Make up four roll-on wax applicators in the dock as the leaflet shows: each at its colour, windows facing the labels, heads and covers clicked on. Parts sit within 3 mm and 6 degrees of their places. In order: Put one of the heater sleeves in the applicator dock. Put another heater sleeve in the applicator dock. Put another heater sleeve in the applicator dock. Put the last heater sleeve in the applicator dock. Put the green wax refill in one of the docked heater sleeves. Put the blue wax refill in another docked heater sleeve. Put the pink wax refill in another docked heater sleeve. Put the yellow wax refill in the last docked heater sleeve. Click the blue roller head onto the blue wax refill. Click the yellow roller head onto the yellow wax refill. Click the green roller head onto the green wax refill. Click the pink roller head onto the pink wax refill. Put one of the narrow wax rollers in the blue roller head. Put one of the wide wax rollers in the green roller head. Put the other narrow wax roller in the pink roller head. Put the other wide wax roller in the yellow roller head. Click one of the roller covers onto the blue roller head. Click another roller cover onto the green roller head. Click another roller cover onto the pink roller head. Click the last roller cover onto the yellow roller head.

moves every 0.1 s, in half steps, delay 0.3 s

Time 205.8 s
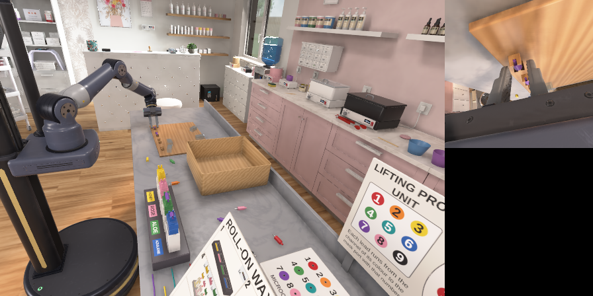C528 R404656594525577441592500539026e366564563

hold
hold
R498482496
R500464491
R510444466
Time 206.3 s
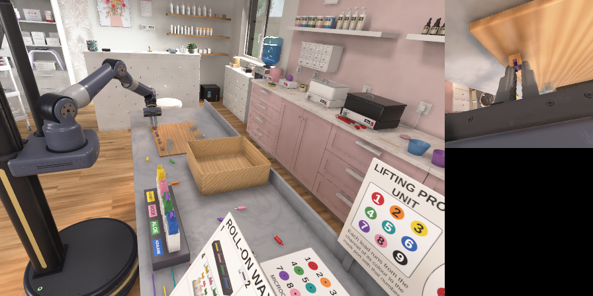C528 R404656594525577441592500539011e366564563

R518432438
R526434412
R530444397
R532452388
R532458388
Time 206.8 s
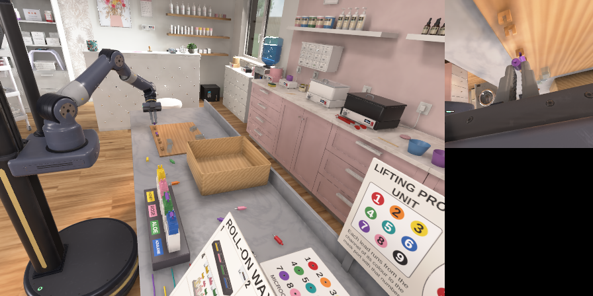C528 R407644584525577441592500539011e367552558

R533462386500502500500
R534464383
R534468383
R533470386
R534470383
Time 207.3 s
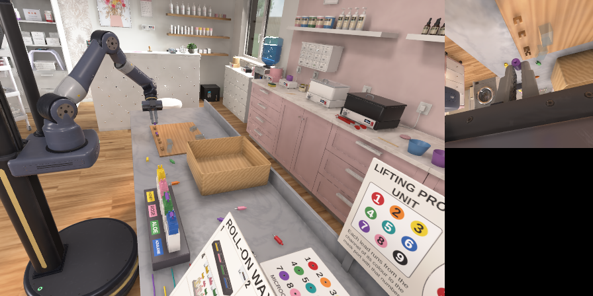C528 R416633554524577441592500538011e370530539

R534472383
R534474383500502500500
R534474383
R534476383
R536476382
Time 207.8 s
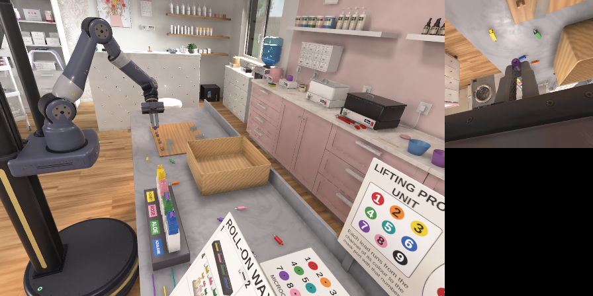C528 R426625522524577441593500538011e373518520

R536476382
R536476382
R537478384499502498500
R536478382
R536478382
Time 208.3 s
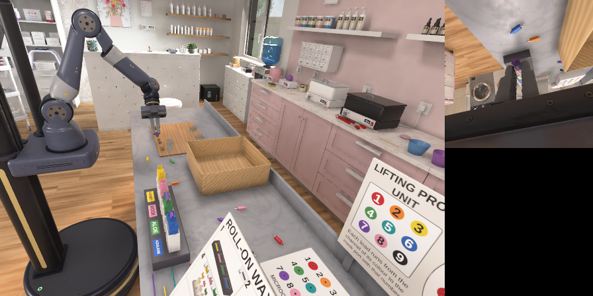C528 R436619490523577441593500537011e373511501

R537480384
R537480384
R537482384
R538484381
R539486383
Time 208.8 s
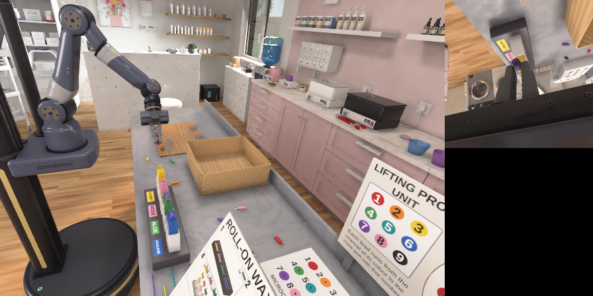C528 R445614458523577441593500536011e373509487

R537490384
R535498389
R525512419499502498500
R516522455
R508516480
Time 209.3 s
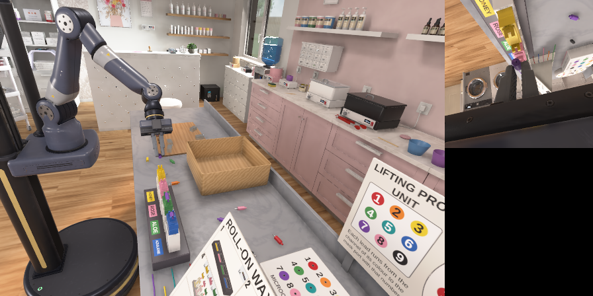C528 R455610426523577441593500536011e378511475

R504506494
hold
hold
hold
hold
R499500503
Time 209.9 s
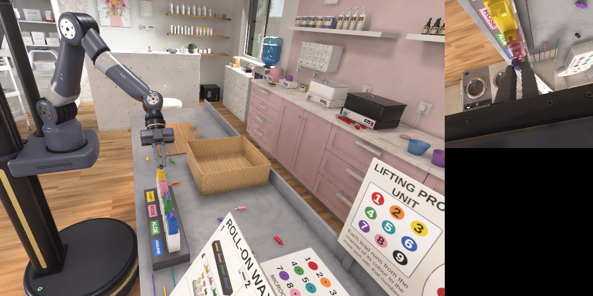C528 R458614417523577440593500536011e383515469

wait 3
R505504482
R510510462
R514516451501498502500
R516518455
R510524471
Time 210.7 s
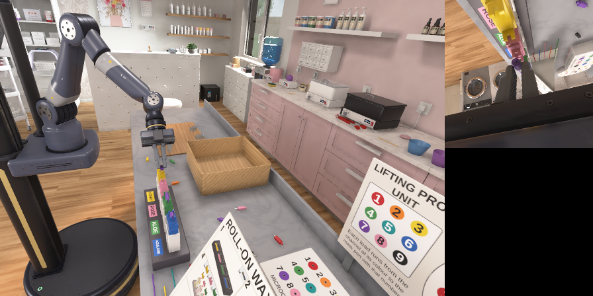C528 R459615415523577440593500536011e384515468

R502526490
R499520498
R498516501
hold
R498502501
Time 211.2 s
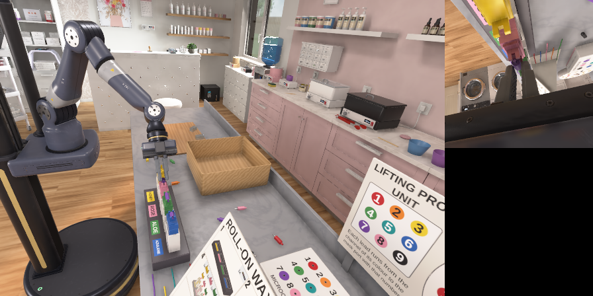C528 R462621407523577441593501536011e389520463

hold
hold
R498500501500500500513
hold
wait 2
R498484501
